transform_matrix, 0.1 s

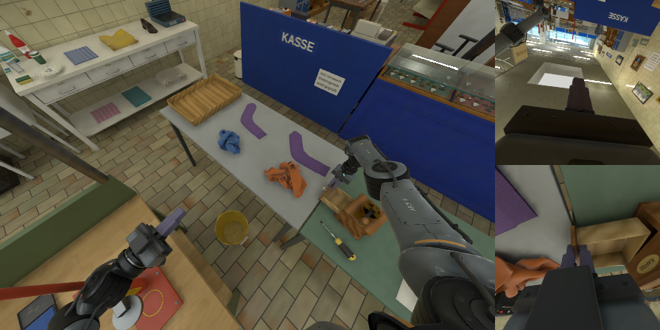R 371 -604 56, -11 32 -94, -95 -30 1, 12. L 409 84 433, 42 -90 9, 91 42 0, 0. Base. Camera 222 -29 876, 48 -22 -85, -42 -91 0
right matrix: 0.282 -0.953 -0.113 0.371 -0.896 -0.303 0.323 -0.604 -0.342 0.010 -0.940 0.056; gripper: 0.012
left matrix: 0.033 0.906 0.422 0.409 -0.079 0.423 -0.903 0.084 -0.996 -0.003 0.086 0.433; gripper: 0.000
base: 0.000 0.000 0.000

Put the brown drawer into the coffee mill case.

right matrix: 0.265 -0.959 -0.098 0.369 -0.900 -0.283 0.332 -0.604 -0.346 0.000 -0.938 0.056; gripper: 0.000
left matrix: 0.033 0.906 0.422 0.409 -0.079 0.423 -0.903 0.084 -0.996 -0.003 0.085 0.433
base: 0.000 0.000 -0.001
